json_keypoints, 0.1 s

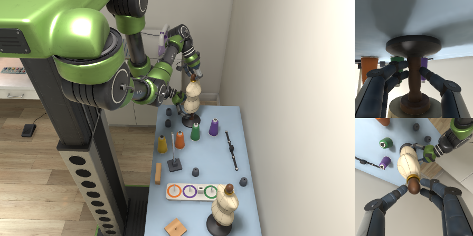R 330 374 1118, 13 24 -96, -67 73 10, 25, tips 0 -22 145, 12 21 146, -12 19 146. L 325 380 830, 59 -67 -45, 78 62 11, 19, tips 0 19 145, 12 -19 145, -12 -15 146. Base. Camera 281 -705 1977, -2 68 -74, 100 3 0
{"right": {"points": [315.0, 344.6, 1233.5, 345.2, 357.2, 1115.9, 315.2, 390.1, 1120.2], "thumb": [0.0, -21.5, 144.5], "index": [11.5, 21.2, 146.4], "middle": [-11.5, 19.3, 146.2]}, "left": {"points": [253.4, 460.1, 884.5, 339.7, 392.1, 832.4, 309.6, 368.3, 828.0], "thumb": [0.0, 18.9, 145.0], "index": [11.5, -18.9, 145.3], "middle": [-11.5, -14.9, 145.7]}, "base": [0.0, 0.0, 0.000]}

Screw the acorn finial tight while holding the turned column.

{"right": {"points": [314.8, 344.8, 1233.3, 347.2, 355.2, 1115.5, 313.1, 392.4, 1120.3], "thumb": [0.0, -24.3, 145.5], "index": [11.5, 23.7, 146.4], "middle": [-11.5, 22.9, 146.2]}, "left": {"points": [253.0, 460.1, 884.7, 333.6, 387.6, 831.8, 315.1, 372.9, 829.1], "thumb": [0.0, -6.5, 133.5], "index": [11.5, 2.1, 136.4], "middle": [-11.5, 2.4, 138.1]}}
